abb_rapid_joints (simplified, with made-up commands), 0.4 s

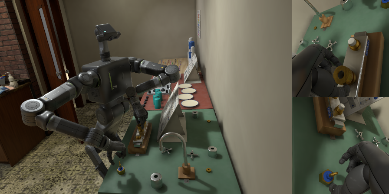R joints 45 85 -71 109 116 -50 -75, 313 -341 86, 0 0 -100, 19 98 0, 31, tips 15 15 124, 15 78 125, 6 43 74, -10 40 66, -21 39 60. L joints 82 8 -117 136 -152 90 -68, 234 -36 107, 0 0 -100, -91 43 0, 26, tips 14 -19 124, 15 -75 126, 6 -45 62, -10 -43 55, -22 -42 51. Torso joints 375. Base. Camera 979 -911 747, -57 74 -36, 81 57 -11
T_ROB_R: MoveAbsJ [45.1,84.5,-71.0,108.5,116.2,-50.0,-74.5], v10, fine, tool0;
T_ROB_R: g_MoveTo 30.6;
T_ROB_R: Set_thumb [14.5,15.2,124.1];
T_ROB_R: Set_index [15.2,78.3,125.1];
T_ROB_R: Set_middle [6.0,43.3,74.3];
T_ROB_R: Set_ring [-9.7,40.2,65.8];
T_ROB_R: Set_little [-21.5,38.6,59.9];
T_ROB_L: MoveAbsJ [81.6,7.8,-117.1,135.7,-151.7,90.0,-68.0], v10, fine, tool0;
T_ROB_L: g_MoveTo 25.7;
T_ROB_L: Set_thumb [13.6,-19.4,124.1];
T_ROB_L: Set_index [15.2,-75.3,125.8];
T_ROB_L: Set_middle [6.3,-45.0,62.5];
T_ROB_L: Set_ring [-10.1,-43.2,55.5];
T_ROB_L: Set_little [-22.0,-41.6,50.7];
Set_torso [374.6];
Set_base [0.0,0.0,0.0];

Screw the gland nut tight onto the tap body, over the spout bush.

T_ROB_R: MoveAbsJ [45.2,84.5,-71.0,108.7,116.1,-50.0,-74.3], v10, fine, tool0;
T_ROB_R: g_MoveTo 30.9;
T_ROB_R: Set_thumb [14.6,15.0,124.1];
T_ROB_R: Set_index [14.4,78.8,125.1];
T_ROB_R: Set_middle [6.0,43.4,73.8];
T_ROB_R: Set_ring [-9.8,40.2,65.5];
T_ROB_R: Set_little [-21.3,38.6,59.9];
T_ROB_L: MoveAbsJ [76.3,-6.8,-110.3,122.3,-125.8,116.1,-23.4], v150, fine, tool0;
T_ROB_L: g_MoveTo 30.6;
T_ROB_L: Set_thumb [13.9,-15.3,124.0];
T_ROB_L: Set_index [15.2,-79.3,124.8];
T_ROB_L: Set_middle [6.3,-42.6,72.1];
T_ROB_L: Set_ring [-10.0,-40.9,59.9];
T_ROB_L: Set_little [-21.0,-39.6,55.7];
